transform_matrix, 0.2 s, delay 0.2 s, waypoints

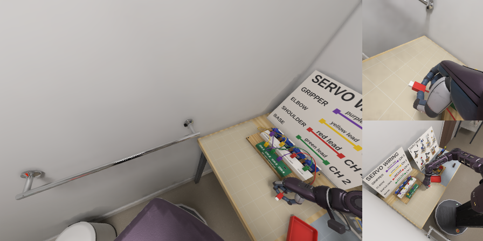R 425 -155 868, -22 7 -97, 29 96 0, 5, tips 14 26 90, 15 50 91, 5 38 55, -8 35 50, -18 34 45. Base. Camera 107 49 1430, 46 43 -78, 67 -74 0
matrix: -0.932 0.289 -0.219 0.425 0.281 0.957 0.066 -0.155 0.228 0.000 -0.974 0.868; gripper: 0.005; thumb: 0.014 0.026 0.090; index: 0.015 0.050 0.091; middle: 0.005 0.038 0.055; ring: -0.008 0.035 0.050; little: -0.018 0.034 0.045
base: 0.000 0.000 0.000

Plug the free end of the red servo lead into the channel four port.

matrix: -0.937 0.346 0.049 0.451 0.346 0.938 -0.008 -0.156 -0.049 0.010 -0.999 0.892; gripper: 0.001; thumb: 0.014 0.029 0.089; index: 0.015 0.048 0.090; ring: -0.008 0.034 0.050; little: -0.018 0.033 0.045
base: 0.000 0.000 0.001
